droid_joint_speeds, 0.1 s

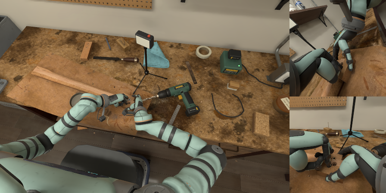R joints 37 45 -66 118 17 -61 139, 423 -39 25, 16 69 -71, 97 -23 0, 67, tips 12 0 105, 17 79 106, 3 80 106. L joints 17 14 -33 113 46 -69 20, 410 -21 37, 16 -31 -94, -66 67 -33, 0, tips 18 -37 68, 15 -39 104, 5 -36 62. Torso joints 334. Base. Camera 119 -211 750, 44 12 -89, 20 -98 -4

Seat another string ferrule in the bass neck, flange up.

[0.00, 0.00, 0.00, 0.01, 0.00, -0.01, 0.00, 0.36, 0.000, 0.000, 0.000, 0.000, 0.000, 0.000, 0.000, 0.000, 0.000, 0.05, -0.01, 0.02, 0.09, 0.05, -0.15, 0.11, 1.00, 0.000, 0.000, 0.000, 0.000, 0.000, 0.000, 0.000, 0.000, 0.000, 0.001, 0.000, 0.000, 0.00]
